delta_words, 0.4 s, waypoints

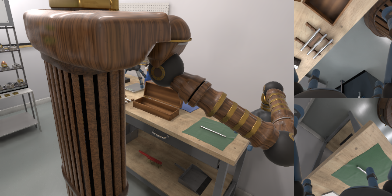R 610 598 865, 0 100 0, -73 0 68, 195, tips 0 -110 179, 146 0 157, 0 109 179, -146 0 157. L -101 497 1423, 0 100 -1, 72 -1 -70, 195, tips 0 110 179, 146 0 157, 0 -110 179, -146 0 157. Base. Camera 724, 1 40 92, 100 -3 0

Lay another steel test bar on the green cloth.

R right 0 tipaway 0t500500500i500500501m500500500r500500501 L left 59 down 37 away 74 tipaway 0t500501500m500500500r500500500 B500500500
